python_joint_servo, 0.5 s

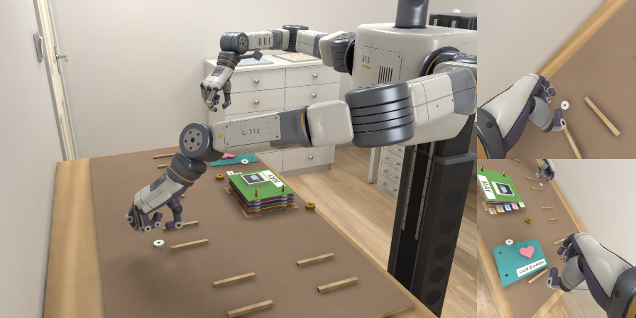R joints 74 92 -70 123 95 -55 -5, 440 -349 147, 1 0 -100, 83 56 1, 19, tips 17 23 107, 17 71 107, 6 43 74, -10 40 66, -22 39 59. L joints 92 24 -108 69 70 -46 48, 725 112 44, 0 0 -100, -98 17 0, 19, tips 16 -23 106, 17 -71 108, 6 -43 74, -10 -40 66, -22 -39 60. Torso joints 670. Base. Camera 815 876 518, -31 -87 -39, -94 34 -2
right.servo_j([1.291, 1.614, -1.227, 2.142, 1.663, -0.967, -0.083])
right.gripper.move(0.019)
right.move_thumb(0.017, 0.023, 0.107)
right.move_index(0.017, 0.071, 0.107)
right.move_middle(0.006, 0.043, 0.074)
right.move_ring(-0.010, 0.040, 0.066)
right.move_little(-0.022, 0.039, 0.059)
left.servo_j([1.598, 0.416, -1.886, 1.201, 1.229, -0.800, 0.838])
left.gripper.move(0.019)
left.move_thumb(0.016, -0.023, 0.106)
left.move_index(0.017, -0.071, 0.108)
left.move_middle(0.006, -0.043, 0.074)
left.move_ring(-0.010, -0.040, 0.066)
left.move_little(-0.022, -0.039, 0.060)
torso.move(0.670)
base.move(0.000, 0.000, 0.000)

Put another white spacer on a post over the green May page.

right.servo_j([1.286, 1.616, -1.232, 2.144, 1.660, -0.959, -0.084])
right.move_little(-0.021, 0.039, 0.059)
left.servo_j([1.545, 0.398, -1.913, 1.174, 1.170, -0.744, 0.882])
left.move_little(-0.021, -0.040, 0.060)
torso.move(0.673)
